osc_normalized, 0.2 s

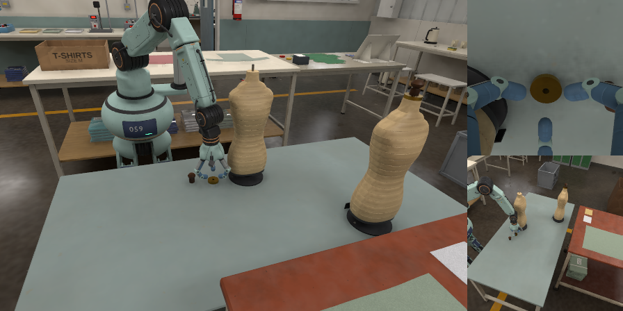R 416 248 27, -4 6 -100, -70 -71 -2, 48, tips 0 -32 133, 28 16 132, -28 16 133. Base. Camera 1302 21 635, -82 29 -49, 31 95 3

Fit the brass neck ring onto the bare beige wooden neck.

[0.000, 0.001, -0.097, 0.000, 0.000, 0.000, 0.33, 0.000, 0.000, 0.000, 0.000, 0.000, 0.000, 0.000, 0.000, 0.000, 0.000, 0.000, 0.000]
